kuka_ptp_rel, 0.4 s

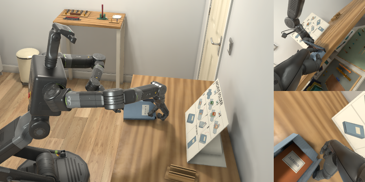R joints 125 39 -123 72 109 -67 33, 615 -278 17, -43 9 -90, 90 -6 -44, 23, tips 16 16 107, 18 65 104, 6 44 74, -10 40 66, -21 39 60. L joints 93 9 -94 121 20 -76 74, 429 -148 2, 34 -18 -92, -66 65 -37, 0, tips 33 -78 95, 26 -124 115, 5 -40 64, -10 -38 59, -22 -38 55. Torso joints 142. Base. Camera 10 -1590 1098, 29 80 -53, 95 -32 5

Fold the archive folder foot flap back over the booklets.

R: PTP_REL {A1 -0.35, A2 -0.50, A3 0.36, A4 -1.40, A5 0.27, A6 -0.38, A7 -0.79}
R: GRIP(28.4)
R: SET_index({index_x -1.6, index_y 3.4, index_z 0.5})
L: PTP_REL {A1 0.88, A2 6.75, A3 -0.49, A4 4.62, A5 0.17, A6 2.19, A7 -0.37}
L: SET_index({index_x 1.1, index_y 8.9, index_z 4.7})
